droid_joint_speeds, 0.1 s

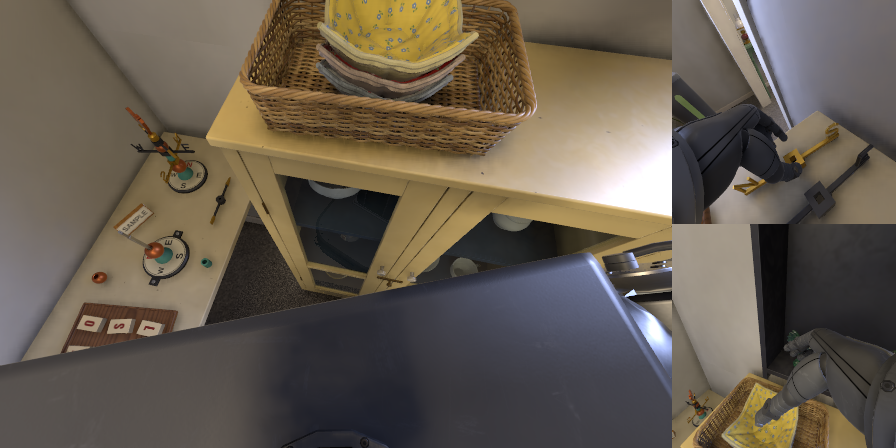R joints 12 131 39 106 -52 59 -108, 394 -188 814, 31 59 -74, 94 -30 16, 81, tips 13 -10 103, 18 89 104, 3 90 105, -11 90 102, -24 88 86. L joints 11 77 -123 68 -24 34 -1, -141 548 43, -31 21 -93, 56 83 0, 22, tips 13 -16 104, 13 -63 105, 5 -36 62, -8 -34 55, -18 -33 50. Torso joints 863. Base. Camera 110 -10 750, 41 -8 -91, -19 -98 0

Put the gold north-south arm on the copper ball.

[0.00, 0.00, 0.00, 0.00, 0.00, 0.00, 0.00, 0.00, 0.000, 0.000, 0.000, 0.000, 0.000, 0.000, 0.000, 0.000, 0.000, 0.000, 0.000, 0.000, 0.000, 0.000, 0.000, -0.20, -0.29, 0.11, -0.40, 0.22, 0.11, -0.11, 0.73, 0.000, 0.000, 0.000, 0.000, 0.000, 0.000, 0.000, 0.000, 0.000, 0.000, 0.000, 0.000, 0.000, 0.000, 0.000, 0.000, 0.000, 0.000, 0.00]
